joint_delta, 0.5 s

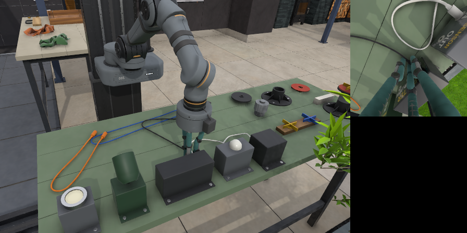R joints -4 -2 45 84 -16 60 4, 637 62 856, -2 1 -100, 24 97 0, 18. Torso joints 715. Base. Camera 1127 -249 1391, -74 38 -55, 44 90 4

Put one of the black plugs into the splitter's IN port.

R499500489521506471506483 B500500500
